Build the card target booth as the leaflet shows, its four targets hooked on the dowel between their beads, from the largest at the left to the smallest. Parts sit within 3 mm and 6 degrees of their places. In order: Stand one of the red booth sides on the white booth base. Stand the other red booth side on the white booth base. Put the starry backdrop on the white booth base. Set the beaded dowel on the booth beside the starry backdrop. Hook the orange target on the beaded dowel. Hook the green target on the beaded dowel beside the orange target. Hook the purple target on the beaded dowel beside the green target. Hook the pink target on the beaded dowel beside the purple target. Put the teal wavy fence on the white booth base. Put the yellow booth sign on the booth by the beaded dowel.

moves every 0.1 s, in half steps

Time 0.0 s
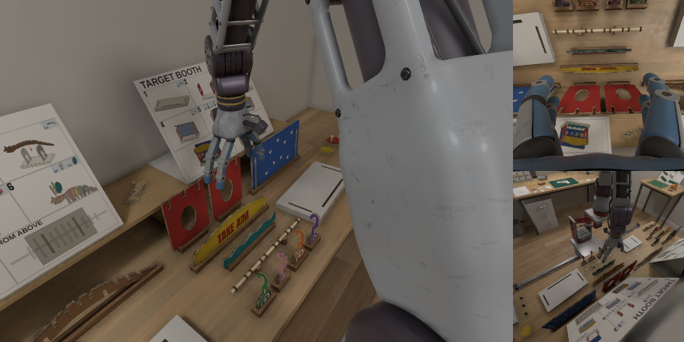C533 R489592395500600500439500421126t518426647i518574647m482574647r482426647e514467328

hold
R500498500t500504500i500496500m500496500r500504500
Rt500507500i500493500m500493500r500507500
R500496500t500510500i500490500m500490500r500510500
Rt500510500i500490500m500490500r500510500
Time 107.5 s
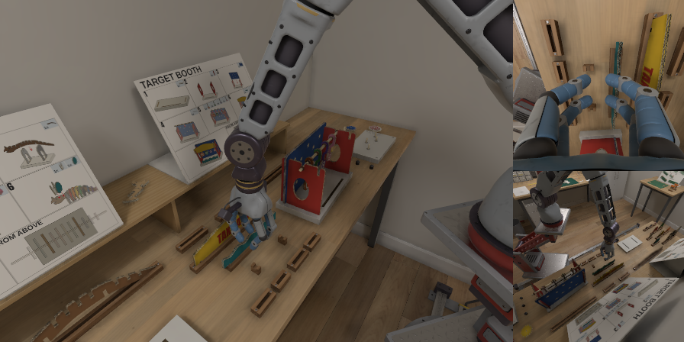C533 R496629376500600500420500561020t518482647i518518646m482518647r482482646e542484362

R472540548
R475548541
R485552527500498500500t500502500i500499500m500498500r500501500
R492548514t500505500i500495500m500495500r500505500
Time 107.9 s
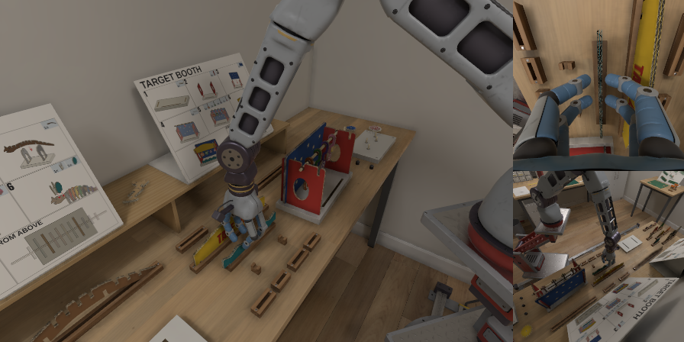C533 R491638383500600500420500560020t518482647i518518646m482518647r482482646e536493368

R497542505t500505500
R500524500t500505500i500495500m500495500r500505500
Rt500505500i500495500m500495500r500505500
Rt500505500i500495500m500495500r500505500
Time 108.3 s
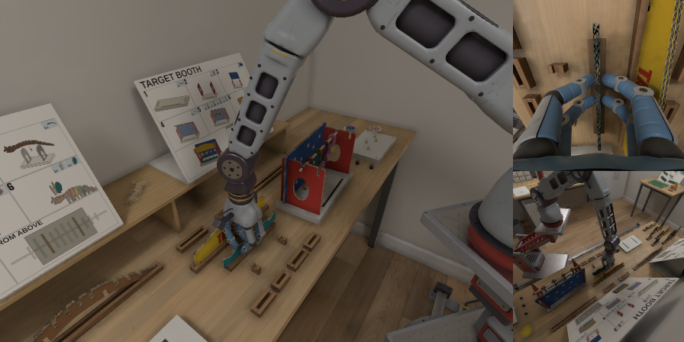C533 R491643384500600500420500560007t518489647i518512647m482512647r482488647e534498369

Rt500505500i500495500m500495500r500505500
Rt500501500i500499500m500499500r500502500
Rt500513494i500482491m500481491r500518491
Rt500525485i500465477m500465477r500534478
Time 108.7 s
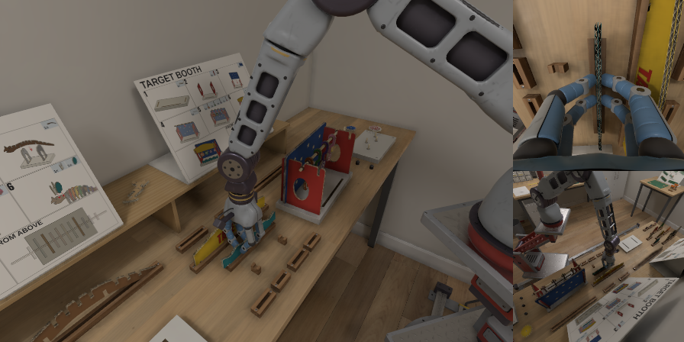C533 R491643384500600500420500560002t518491647i518510647m482509647r482491647e534497369

R498490500t500533476i500456464m500455463r500544464
R498470500t500532477i500457466m500457465r500543466
R504452497r500542467
R515444493
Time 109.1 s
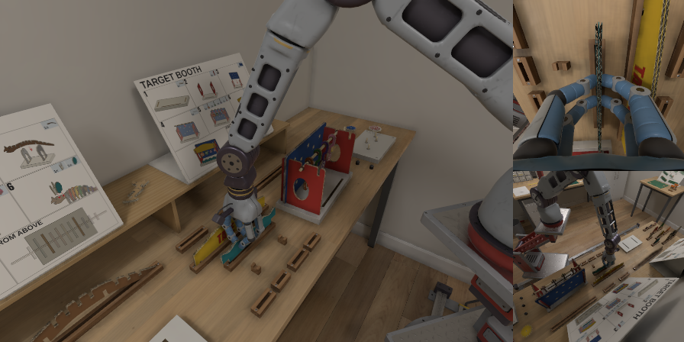C533 R491638384500600500420500560000t518493646i518509646m482508646r482493645e536494369

R530454488t500530479
R548472483
R569492479500498498500
R589500476
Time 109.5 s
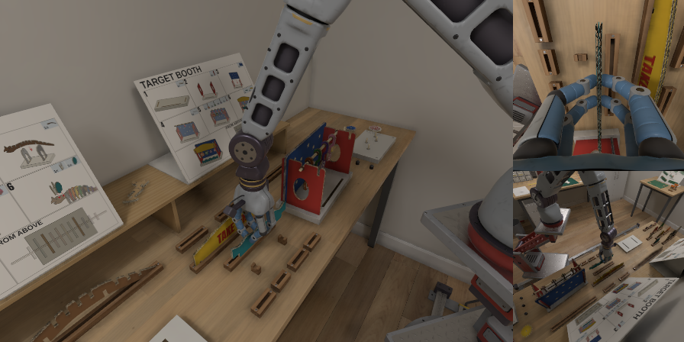C533 R500632381500600500420500560000t518493646i518509646m482508646r482493645e542486367

R602502481500498500500
R610502492500498500500
R611502506
R611500518500498498500
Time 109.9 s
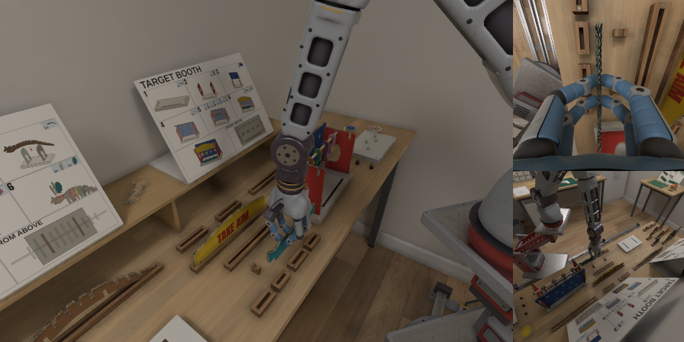C533 R521632379499600500419500558000t518493646i518509646m482508646r482493645e548480368

R608498533500496498500
R604498546
R597498555
R593496562
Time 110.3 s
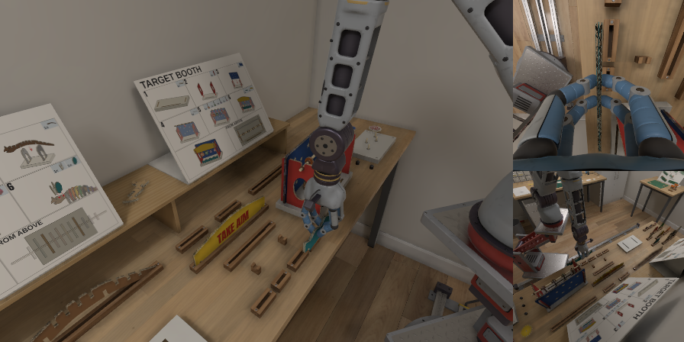C533 R542632387500600500418500557000t518493646i518509646m482508646r482493645e557476378

R589496567500498500500
R590496569
R590496569500498500500
R588496571
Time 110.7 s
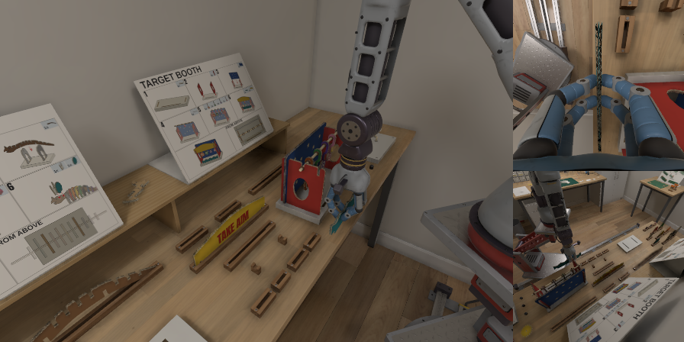C533 R561631400500600500417500556000t518493646i518509646m482508646r482493645e569475392

R577500579502498502500
R563502590505498503500
R532506598509498504500
R494512603514500508500
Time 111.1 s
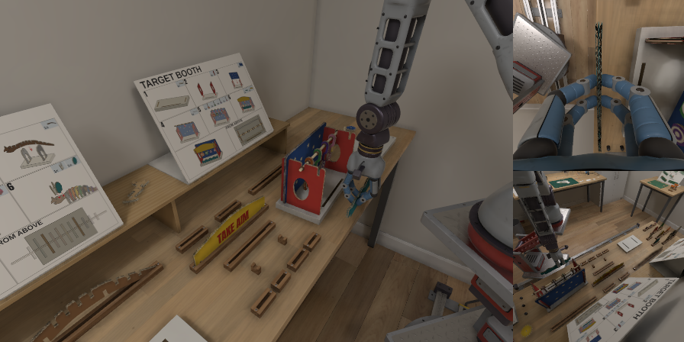C533 R574632417498600503417497555000t518493646i518509646m482508646r482493645e582476403

R458516595516500509500
R438516582516500509500
R434514563514500510500
R445512543512500508500
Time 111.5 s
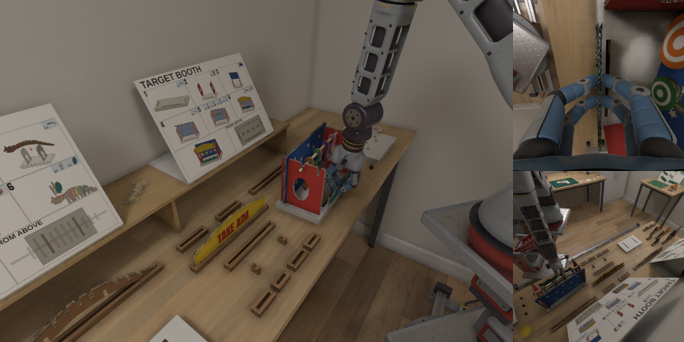C533 R563635434492599513417486554000t518493646i518509646m482508646r482493645e579481408

R466508525
R483504509505500503500
hold
hold
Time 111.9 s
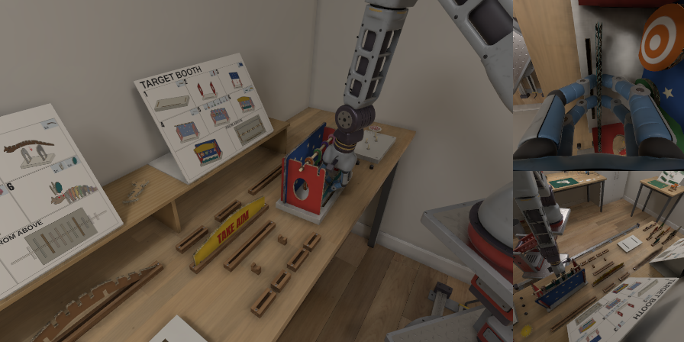C533 R559636437489598517418482554000t518493646i518509646m482508646r482493645e577483408

hold
hold
R511500494
R520498486
R523498482
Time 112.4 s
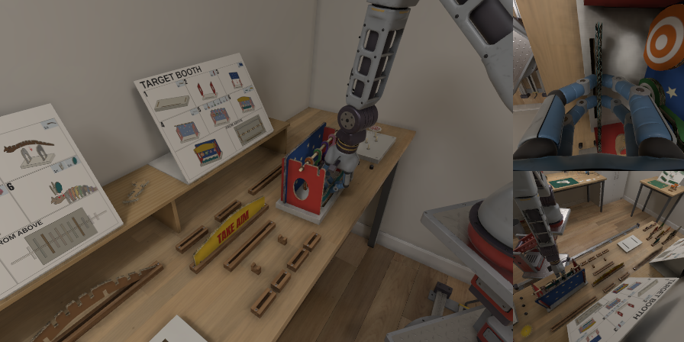C533 R561636436489598517418482554000t518493646i518509646m482508646r482493645e578482408

R519498484
R512498490500500498500
hold
hold
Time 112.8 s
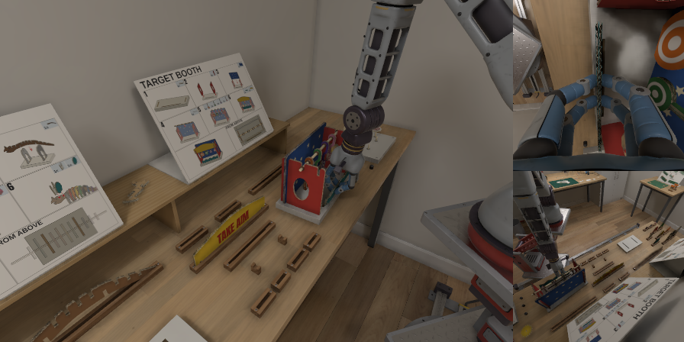C533 R563636434490598517418482554000t518493646i518509646m482508646r482493645e578481408

hold
hold
R503502504500502500500 B500500502
R508502509 B500500505
R511500516500504500500 B500500509
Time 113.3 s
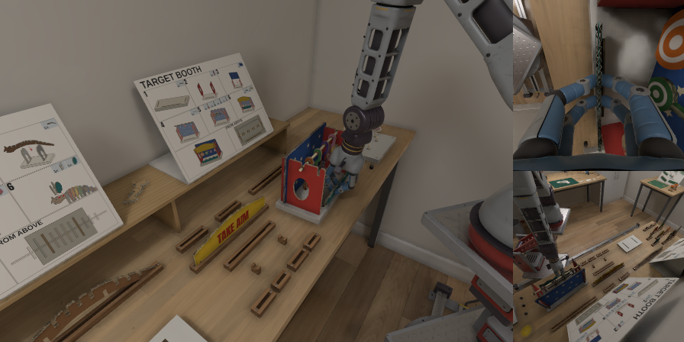C533 R563636434490598517418482554000t518493646i518509646m482508646r482493645e579482408

R514498522500506500500 B500500513
R517500525500508500500 B500500516
R521500529500508500500 B500500519
R525500534500508500500 B500500521
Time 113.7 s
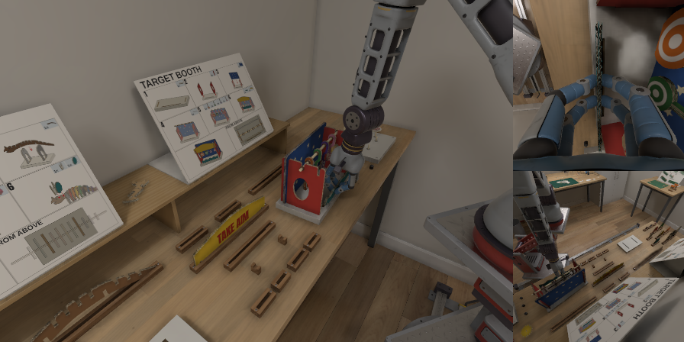C533 R563636434490598517418482554000t518493646i518509646m482508646r482493645e580482406

R525500536500508500500 B500500523
R525500538500510500500 B500500523
R527500536500510500500 B500500523
R527500536500510500500 B500500523
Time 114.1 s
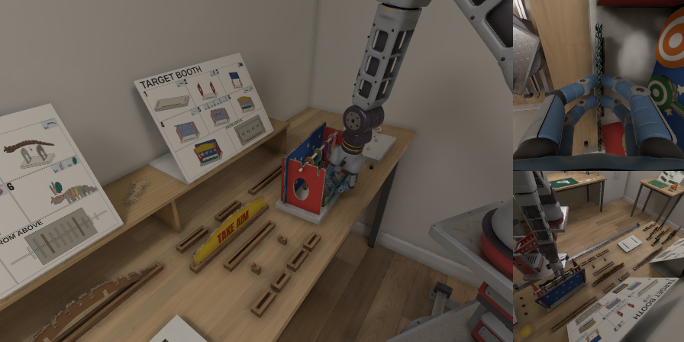C533 R563636434490598516418483554000t518493646i518509646m482508646r482493645e581483403

R523500535500508500500 B500500522
R522500531500508500500 B500500520
R519500527500506500500 B500500517
R516500523502504500500 B500500514
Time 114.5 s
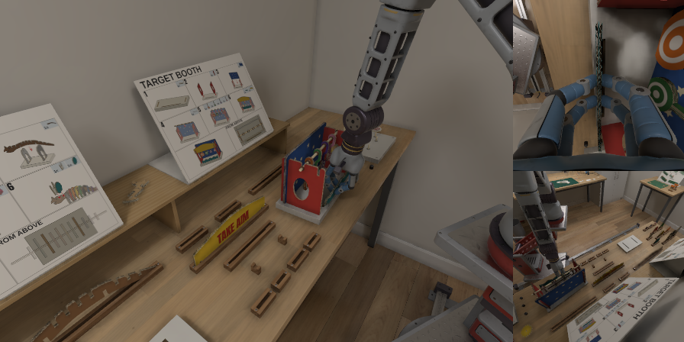C533 R563636434490598516418483554000t518493646i518509646m482508646r482493645e582484401

R511498516500504500500 B500500510
R508500509 B500500506
R503500506
hold
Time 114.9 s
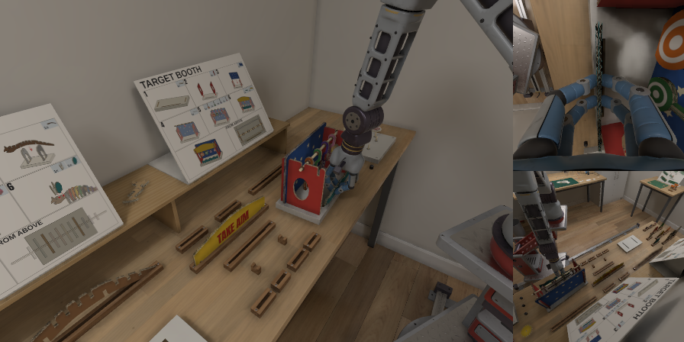C533 R563636434490598516418483554000t518493646i518509646m482508646r482493645e583484400

hold
hold
R500500500495500497500
R500500502491500494500
R498500502489500494500
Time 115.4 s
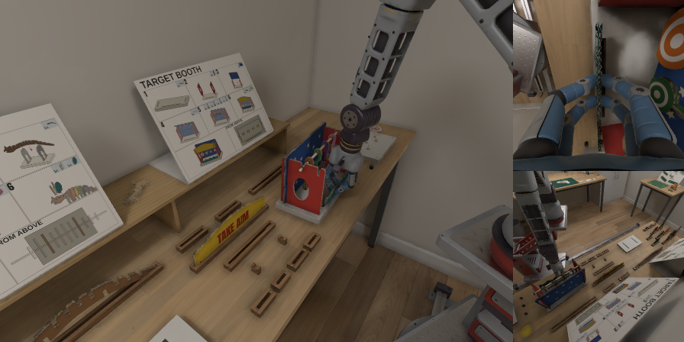C533 R563636434493599513417487555000t518493646i518509646m482508646r482493645e582484400

R498498500489500494500
hold
R500500500
hold
hold
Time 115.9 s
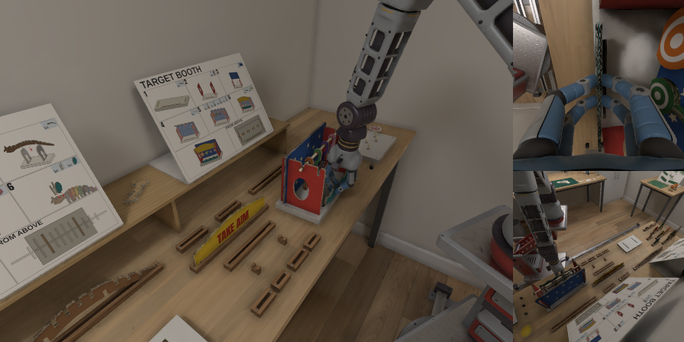C533 R563636434495599509417491555000t518493646i518509646m482508646r482493645e582485401

hold
R500500502
R501500504 B500500502
R503500508500502500500 B500500504
R508500511 B500500507
R511500514500504500500 B500500509
R511500516500504500500 B500500511
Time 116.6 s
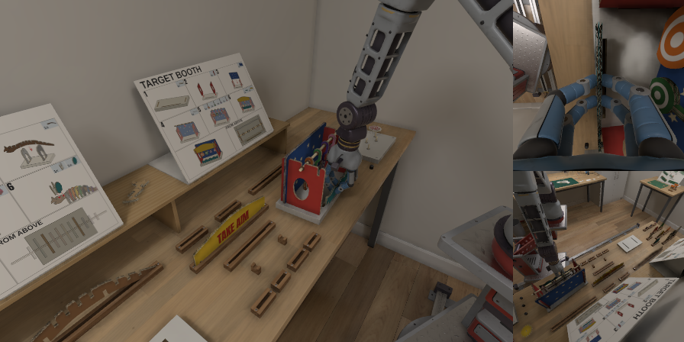C533 R563636434495599509417491555000t518493646i518509646m482508646r482493645e583485400

R514500520500506500500 B500500512
R516500523500506500500 B500500514
R519500527500508500500 B500500516
R519500529500508500500 B500500519
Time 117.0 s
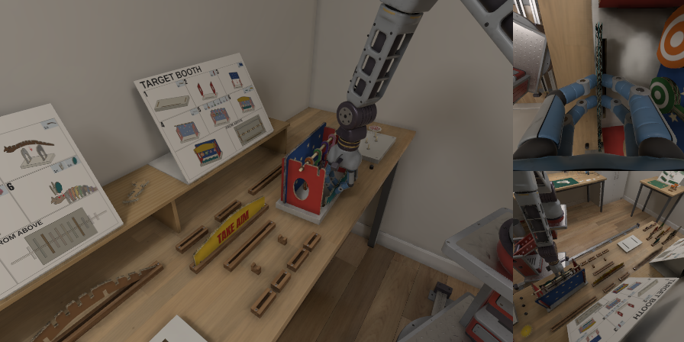C533 R563636435495600508417491555000t518493646i518509646m482508646r482493645e584486399

R522500533500508500500 B500500520
R524500532500508500500 B500500521
R527500536500508500500 B500500522
R525500538500510500500 B500500524
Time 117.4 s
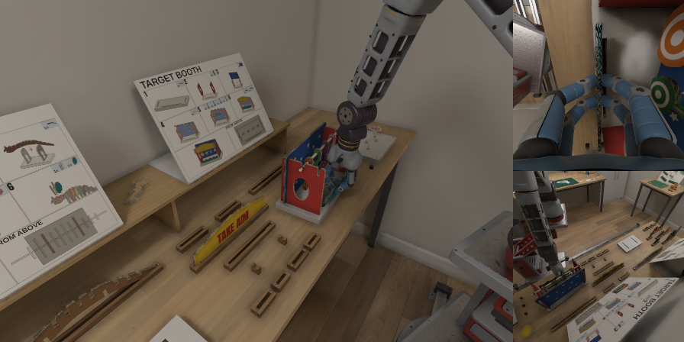C533 R564636435495600508417491555000t518493646i518509646m482508646r482493645e585487397

R527500538500510500500 B500500525
R528500540500510500500 B500500525
R530500539500510500500 B500500525
R528500542500510500500 B500500526
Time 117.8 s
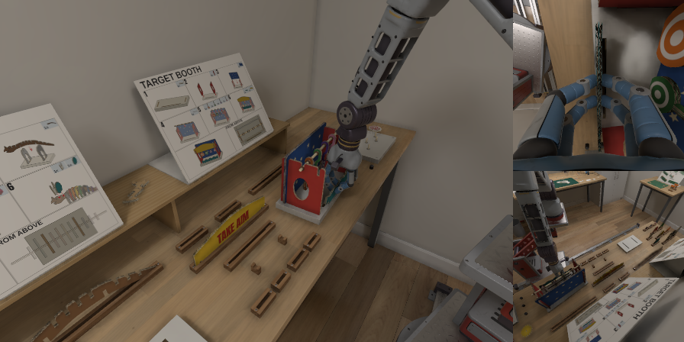C533 R564636435495600508417491555000t518493646i518509646m482508646r482493645e587488394

R530500541502510500500 B500500526
R530500541502510500500 B500500526
R530500539500510500500t500530480i500457465m500457465r500541468 B500500526
R527500538500510500500 B500500526
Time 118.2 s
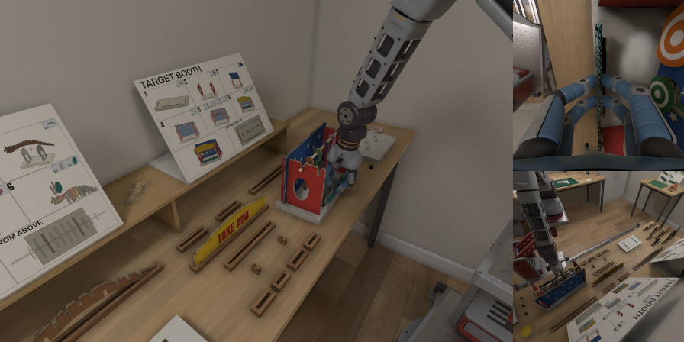C533 R564636435495600508417491555000t518493646i518509646m482508646r482492645e588490392

R527500538500510498500 B500500525
R525500538500510498500 B500500523
R525500536500510500500 B500500522
R524500532500510500500 B500500521
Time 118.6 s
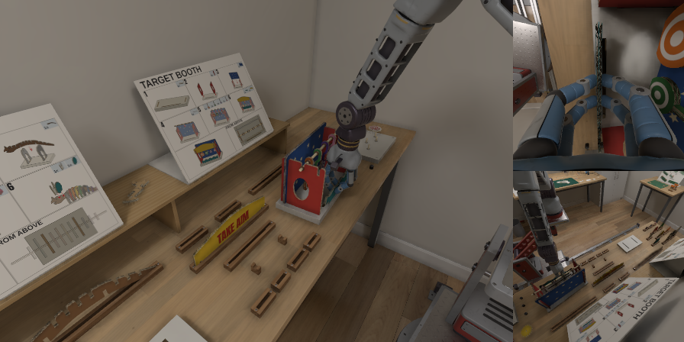C533 R564636435495600508417492555000t518493646i518509646m482508646r482492645e590491389

R522500531500508500500 B500500520
R519500529502506500500 B500500519
R519500527502506500500 B500500517
R516500521500506500500 B500500515
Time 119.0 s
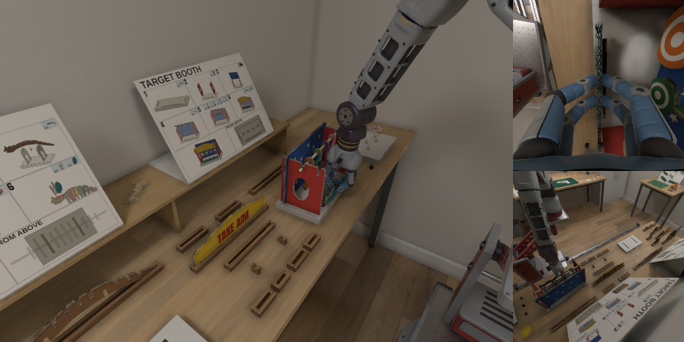C533 R564636435495600509417491555000t518493646i518509646m482508646r482492645e591492387

R514500520500506500500 B500500513
R511500518500504500500 B500500511
R509500515500504500500 B500500509
R506500509 B500500506
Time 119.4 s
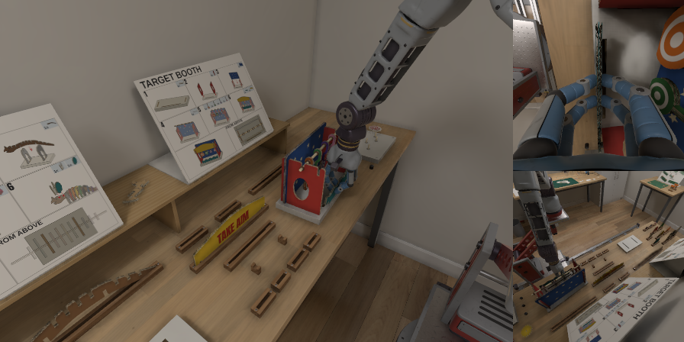C533 R563636435495600508417491555000t518493646i518509646m482508646r482492645e592493386

R505500505 B500500504
R503500504
hold
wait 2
R494500501501500504500
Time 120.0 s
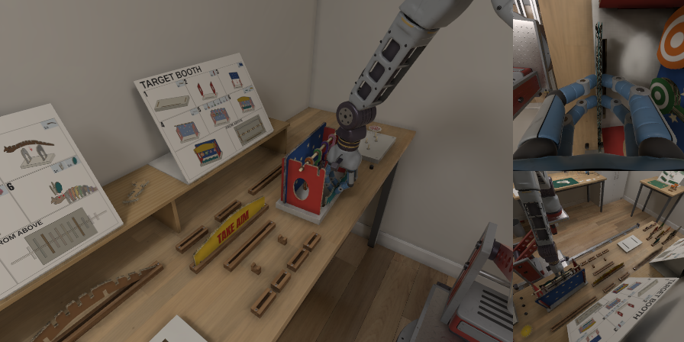C533 R564636435495600508417491555000t518493646i518509646m482508646r482492645e592493386

R488502502503498508500
R484502503504498511500
R484502503504498511500
R485502505504498513500
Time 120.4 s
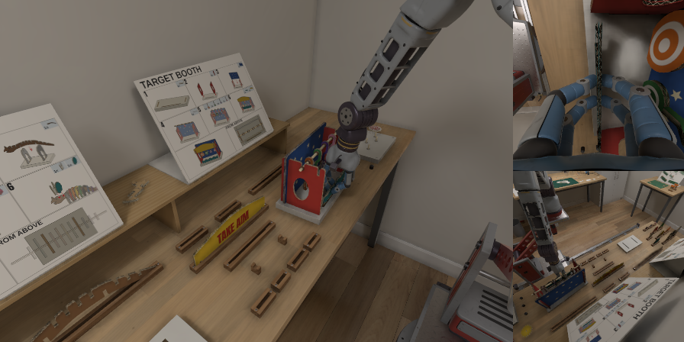C533 R561636435489599511417485554000t518493646i518509646m482508646r482492645e592493386

R485502505504496513500
R487502504504498511500
R487502504504498509500
hold
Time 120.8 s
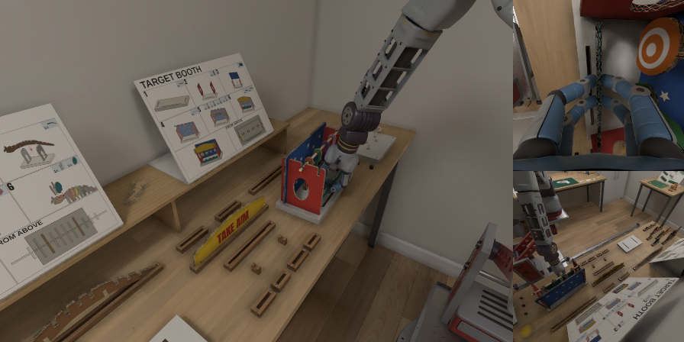C533 R558637436481597513418477552000t518493646i518509646m482508646r482492645e593494387

hold
R500500500500500502500
hold
hold
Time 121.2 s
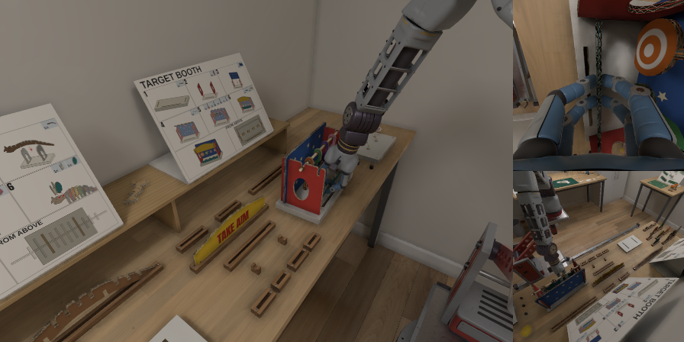C533 R557637436479597514418475552000t518493646i518509646m482508646r482492645e593494387

hold
R509504494
R519508491
R519512491
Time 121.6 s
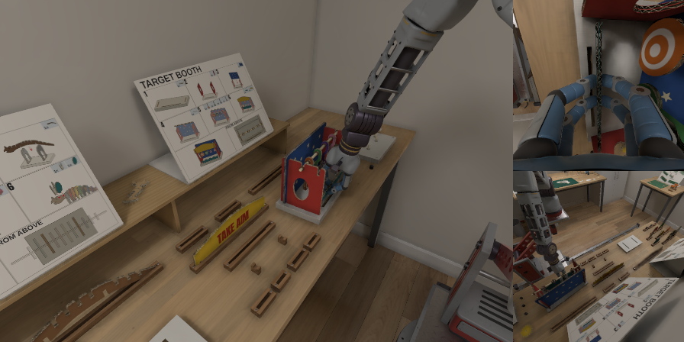C533 R559637435479597514418475552000t518493646i518509646m482508646r482492645e594494388

R511512496
R508508497
R506504497
R504502497
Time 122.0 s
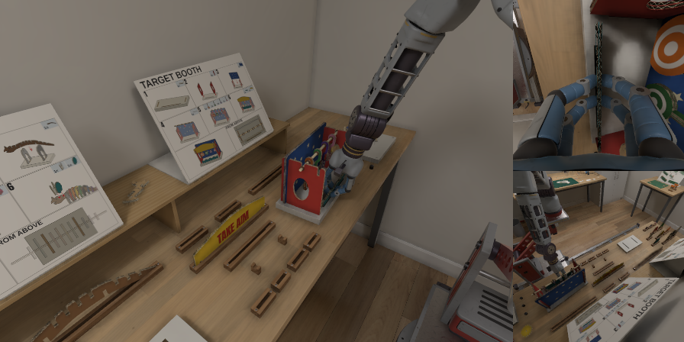C533 R561639435479597514418475552000t518493646i518509646m482508646r482492645e594494388

R504502497
R502500498498500498500
R498502500497500494500
R494504503492500489500
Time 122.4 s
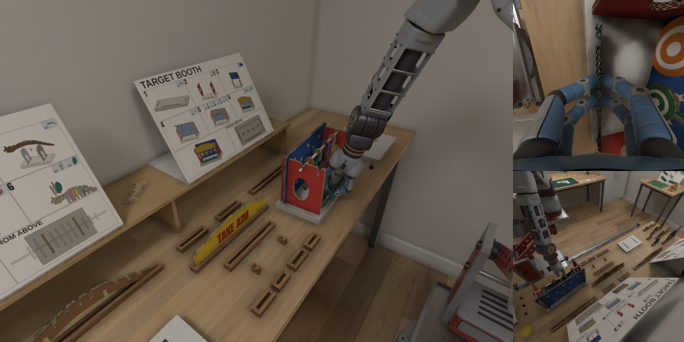C533 R561639434481597513418477552000t518493646i518509646m482508646r482492645e594494388

R492506503489500486500
R492510503489500482500
R494510503491500481500
R496510503494500487500
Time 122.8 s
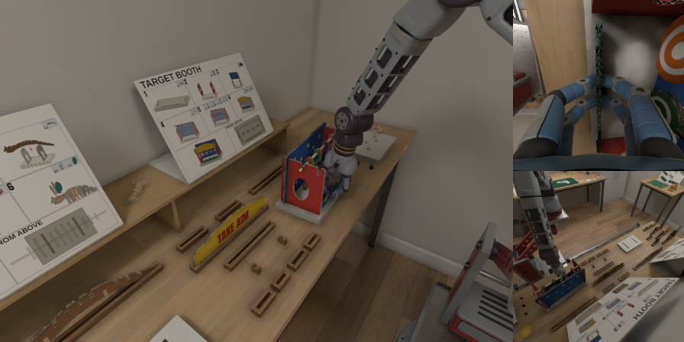C533 R560641435492599505416490553000t518493646i518509645m482508646r482492645e590498389

R498510502495500493500
hold
hold
hold
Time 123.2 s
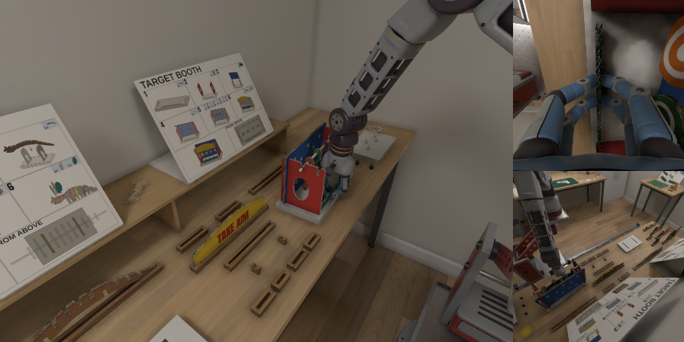C533 R560642435495600503416494553000t518493646i518509645m482508646r482492645e589500390

Rt500523486i500465476m500465476r500533478
Rt500508496i500486494m500486494r500513494
R500498500t500499500i500500501m500500501r500501500
Ri500501500m500501500r500500499
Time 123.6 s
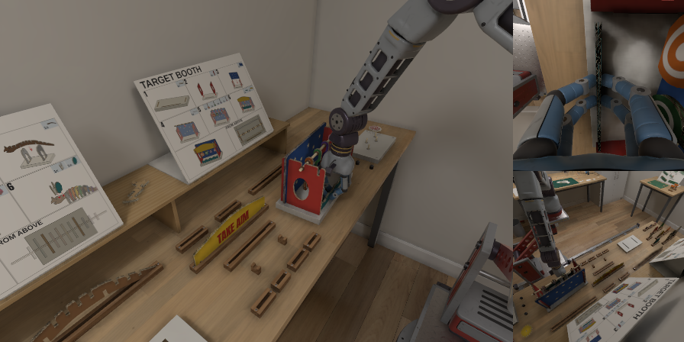C533 R560642435495600503416494553003t518491646i518510647m482509647r482491646e589500389

Rr500500499
R502498500t500500499i500500499m500500499r500500499
R506480497t500498499i500502499m500502499r500498500
R511460496t500493500i500506500m500506500r500494501
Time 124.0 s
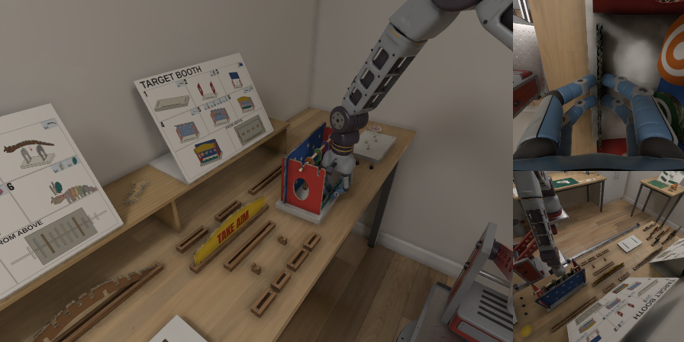C533 R560640435495600503416494553007t518490645i518513646m482512646r482489646e590499389

R525442493t500492501i500507500m500508500r500493501
R538434487500502498500i500507500m500507500
R546424471i500502500m500503500r500497500
R538420452497502496500
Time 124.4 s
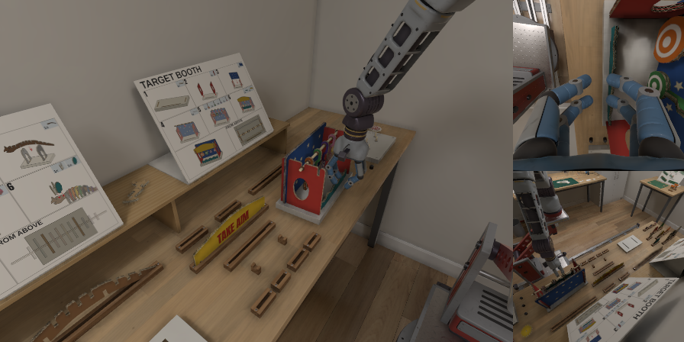C533 R568626431495600503416494554021t518483646i518519646m482519646r482483646e596487383

R520426431497502496500m500499500r500499500
R494440414497504496500
R472456403498504498500m500499500
R458470402498506498500
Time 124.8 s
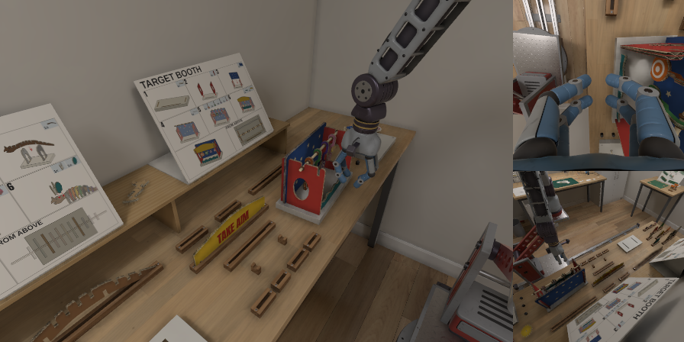C533 R566614413497600502417496556020t518482647i518518646m482518646r482482646e598474370

R444480404498506498500
R435486408498506498500
R426490416
R417494424498504498500
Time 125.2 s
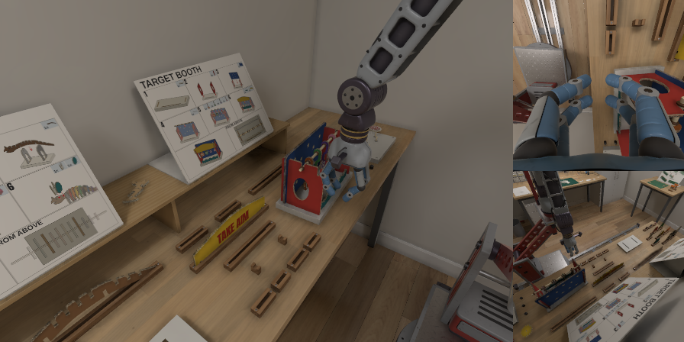C533 R553612395498600502419497559020t518482647i518518646m482518646r482482646e592470359

R407500436
R401504445
R396508456
R394510464498502500500
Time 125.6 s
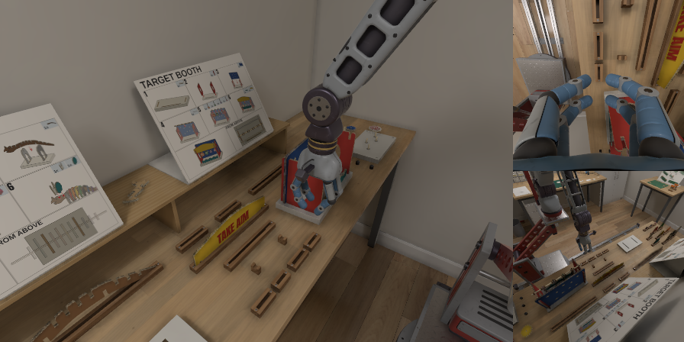C533 R532613385499600501420498560020t518482647i518518646m482518646r482482646e581474352

R392514475
R391516479
R389518482
R389518482500500500500
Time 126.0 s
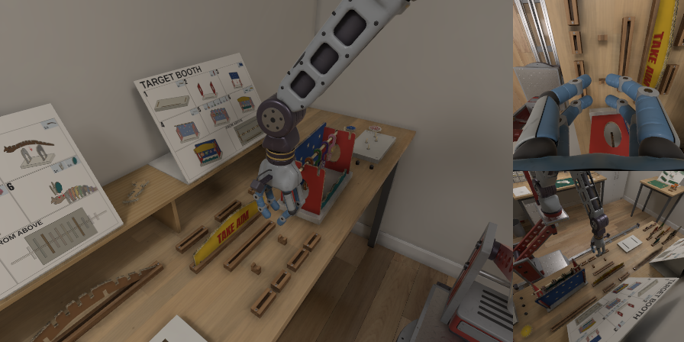C533 R510616381499600501421499561020t518482647i518518646m482518646r482482646e569483350

R389516482
R389516482
R393516481498498500500
R399516482
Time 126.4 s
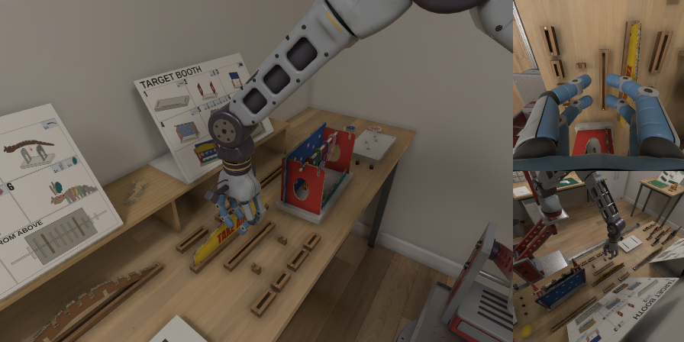C533 R488619377500600500420500560020t518482647i518518646m482518646r482482646e557495347

R420512486
R443508490
R471504497
hold
